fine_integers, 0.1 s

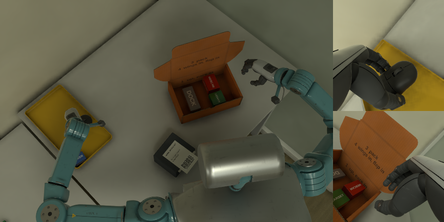R 539 -220 954, 25 24 -94, 87 38 32, 34, tips 16 23 124, 21 71 126, 4 72 125. L 567 445 825, 2 0 -100, -95 -33 -2, 54, tips 15 -12 124, 21 -80 125, 4 -81 125. Base. Camera -43 236 2180, 39 -9 -92, -25 -97 -1
53895,-22015,95406,16287,25428,5246,3355,1552,2282,12417,2060,7122,12570,411,7154,12514,56745,44461,82475,-25513,18192,-230,5360,1526,-1192,12442,2122,-8004,12487,417,-8100,12498,0,0,0

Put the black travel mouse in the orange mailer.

53899,-22021,95388,16289,25428,5245,3363,1572,2271,12416,2062,7115,12573,414,7117,12513,55837,38781,84976,-22693,21527,-527,3864,1543,-2234,12354,2112,-7424,12429,418,-7617,12426,1,-25,-4
